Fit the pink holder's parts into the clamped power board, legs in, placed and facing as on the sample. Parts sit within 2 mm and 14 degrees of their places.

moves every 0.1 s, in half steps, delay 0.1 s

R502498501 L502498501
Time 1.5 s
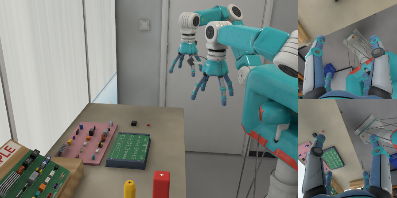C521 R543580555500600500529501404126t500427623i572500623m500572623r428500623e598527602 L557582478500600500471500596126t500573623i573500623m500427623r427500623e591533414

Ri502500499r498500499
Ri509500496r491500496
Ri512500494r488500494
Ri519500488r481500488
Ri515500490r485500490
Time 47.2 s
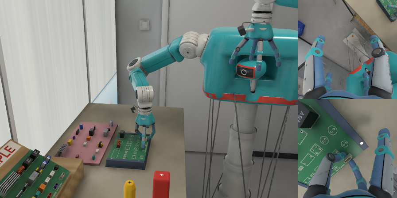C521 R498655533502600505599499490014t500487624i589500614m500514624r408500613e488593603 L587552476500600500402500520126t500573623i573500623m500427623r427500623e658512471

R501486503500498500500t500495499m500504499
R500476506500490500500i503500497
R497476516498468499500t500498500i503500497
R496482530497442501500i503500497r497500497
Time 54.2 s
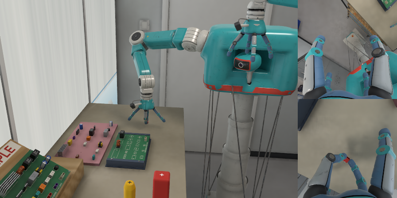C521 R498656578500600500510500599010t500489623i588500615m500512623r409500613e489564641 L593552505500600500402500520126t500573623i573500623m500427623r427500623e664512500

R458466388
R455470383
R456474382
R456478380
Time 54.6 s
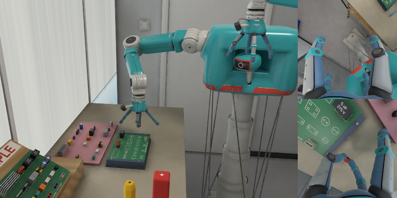C521 R488649554500600500511500599010t500489623i588500615m500512623r409500613e481568623 L593552505500600500402500520126t500573623i573500623m500427623r427500623e664512500

R456480380
R455482377
R455486377
R455488377
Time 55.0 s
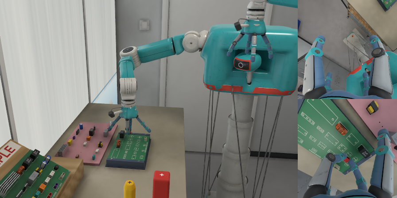C521 R478646528500600501511499599010t500489623i587500615m500512623r409500613e478578602 L593552505500600500402500520126t500573623i573500623m500427623r427500623e664512500

R454492379
R456496382
R463504397
R469510418
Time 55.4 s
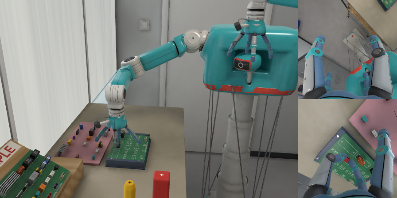C521 R468645502501600501511499599010t500489623i587500615m500512623r409500613e482584575 L593552505500600500402500520126t500573623i573500623m500427623r427500623e664512500

R481520451t500503499i499500501m500495497
R491524478
R496516494
Ri502500499
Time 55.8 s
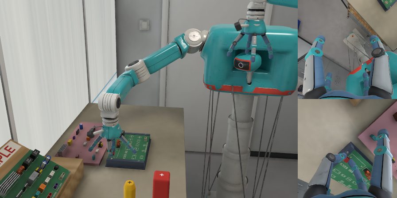C521 R465649492500600501511499599010t500488623i587500616m500511623r409500613e489585560 L593552505500600500402500520126t500573623i573500623m500427623r427500623e664512500

hold
Ri503500497m500496498
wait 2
R499504502t500503499m500497499
R499510502t500502499i504500497
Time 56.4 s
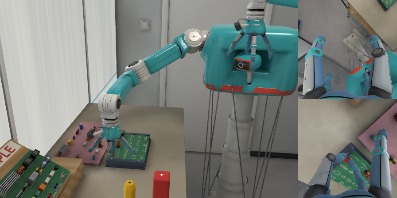C521 R465650492500600500511500599010t500488623i587500616m500512622r409500613e489585560 L593552505500600500402500520126t500573623i573500623m500427623r427500623e664512500

R499514502i505500496r499500499
R499514502m500497499
R501512503
R502510501i504500497r501500500
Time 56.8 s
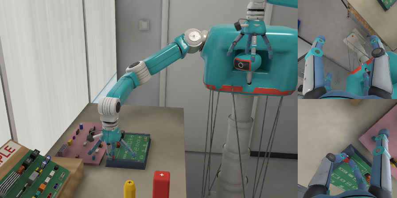C521 R464654492500600500511500599010t500488623i588500615m500512623r409500613e490586559 L593552505500600500402500520126t500573623i573500623m500427623r427500623e664512500

R500506500
R500504500i504500497
Rt500501500
Rr499500500
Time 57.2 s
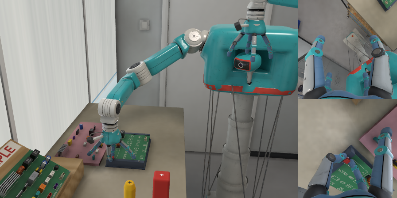C521 R464655492500600500511500599010t500489623i592500612m500512623r410500613e490587558 L593552505500600500402500520126t500573623i573500623m500427623r427500623e664512500

R501494503i501500499
R501486503m500498499
R496480507t500502499
R490478516r499500499
R480486533499498496500
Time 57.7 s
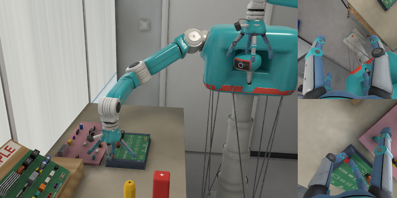C521 R464653493500600500511500599010t500488624i591500613m500512623r409500613e489586559 L593552505500600500402500520126t500573623i573500623m500427623r427500623e664512500

R471494549499498491500e485504539
R466502556499500489500r501500500
R468508552499500491500
R477512537500500494500
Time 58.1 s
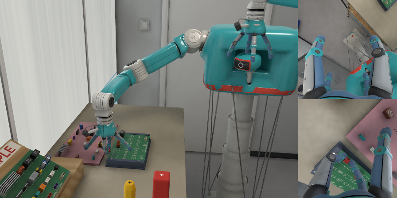C521 R459652502505600500510500599010t500488623i591500613m500512623r408500612e486586567 L593552505500600500402500520126t500573623i573500623m500427623r427500623e664512500

R489514521
R497510509
R499502504
hold
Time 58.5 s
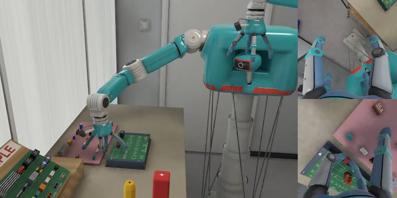C521 R456655507508600500510499599010t500488623i591500613m500512623r409500613e485587570 L593552505500600500402500520126t500573623i573500623m500427623r427500623e664512500

hold
hold
R504508501
R506518502498502499500
R506516502
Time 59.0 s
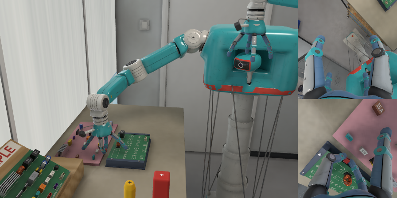C521 R455655507508600500510499599010t500488623i591500613m500512623r409500612e486587569 L593552505500600500402500520126t500573623i573500623m500427623r427500623e664512500

R506504500
R508500501
R508498501
R506494500
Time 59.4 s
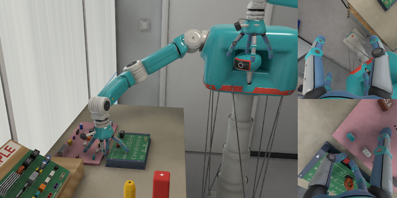C521 R457658507508600499511500599010t500488623i591500613m500512623r409500612e486589570 L593552505500600500402500520126t500573623i573500623m500427623r427500623e664512500

R504492501
R501490503
R499490502
R499490502
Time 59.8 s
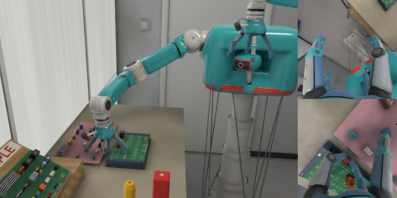C521 R458657507508600499511500599010t500488623i591500613m500512623r409500612e486588570 L593552505500600500402500520126t500573623i573500623m500427623r427500623e664512500

R502488501501500503500
R504488501
R506490500
R506492500
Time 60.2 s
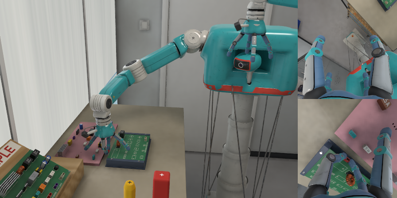C521 R458656507507600500511499599010t500488623i591500613m500512623r409500612e485588571 L593552505500600500402500520126t500573623i573500623m500427623r427500623e664512500

R506492502
R508490501
R508492501
R508494501
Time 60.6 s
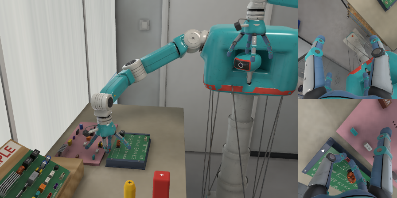C521 R459654507507600500511499599010t500488623i591500613m500512623r409500612e485587572 L593552505500600500402500520126t500573623i573500623m500427623r427500623e664512500

R508494501
R502494501
R496492501
hold
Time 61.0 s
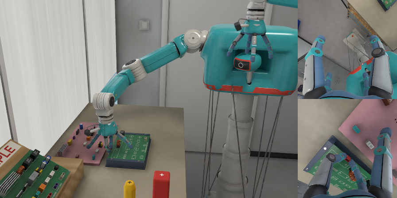C521 R461654506507600500511499599010t500488623i591500613m500512623r409500612e485587572 L593552505500600500402500520126t500573623i573500623m500427623r427500623e664512500

R499496502
hold
hold
R499488502
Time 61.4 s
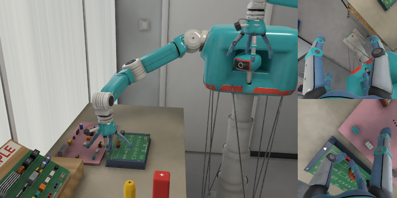C521 R460653506507600500511499599010t500488623i591500613m500512623r409500612e484587572 L593552505500600500402500520126t500573623i573500623m500427623r427500623e664512500

R503480503499500502500
R520474503501500504500
R544474507501500509500
R571478509502500513500
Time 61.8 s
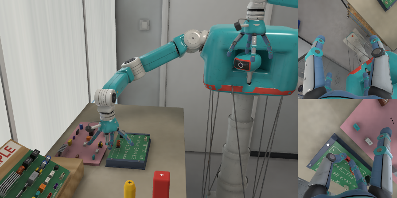C521 R463649507504600500511500599010t500488623i591500613m500512623r409500612e483586574 L593552505500600500402500520126t500573623i573500623m500427623r427500623e664512500

R591484512501500517500
R603492514501500517500e502514520
R603498514502500518500e508522507
R590506509501500515500e512524496
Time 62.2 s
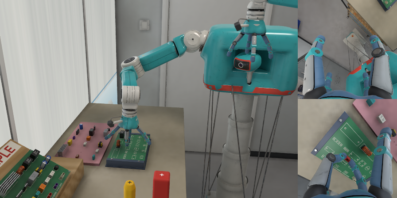C521 R482647509491600501511500599010t500488623i591500613m500512623r409500612e482586580 L593552505500600500402500520126t500573623i573500623m500427623r427500623e664512500

R570510507500500513500e514524490
R544516507501500509500
R521520505
R508512503
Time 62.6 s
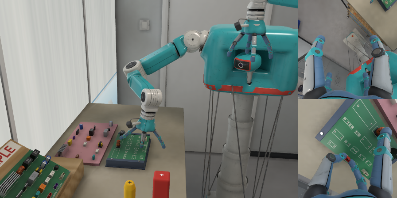C521 R495650510483598501511500599010t500488623i591500613m500512623r409500612e485591579 L593552505500600500402500520126t500573623i573500623m500427623r427500623e664512500

hold
hold
hold
hold
R498500499498500482500
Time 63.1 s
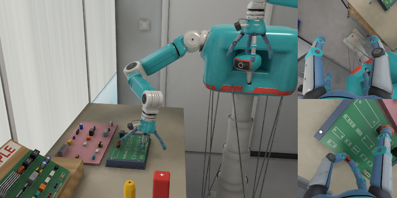C521 R495652510483599502511500599010t500488623i591500613m500512623r409500612e485592579 L593552505500600500402500520126t500573623i573500623m500427623r427500623e664512500

R496504499494500466500
R496504501496500475500
R497504503
R502504501
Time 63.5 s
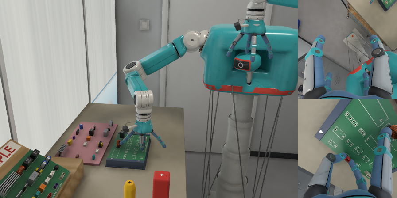C521 R495653510498600499511501599010t500488623i591500613m500512623r409500612e485592582 L593552505500600500402500520126t500573623i573500623m500427623r427500623e664512500

R502506501
hold
hold
hold
